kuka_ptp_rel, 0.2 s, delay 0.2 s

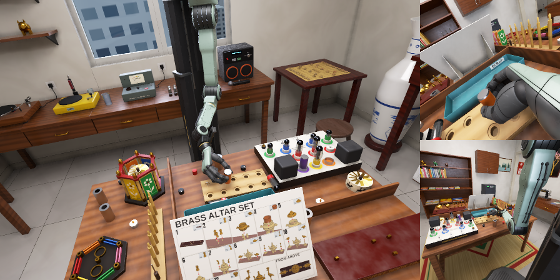R joints 48 -4 86 54 -37 10, 541 -271 87, 77 39 -50, 41 -91 -8, 28, tips 19 33 149, 31 80 150, 8 80 150, -13 51 67. Torso joints 718. Base. Camera 1174 -711 818, -71 42 -56, 56 82 -10

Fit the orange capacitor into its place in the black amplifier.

PTP_REL {A1 0.85, A2 0.64, A3 -3.14, A4 9.38, A5 -0.67, A6 -8.82}
GRIP(13.5)
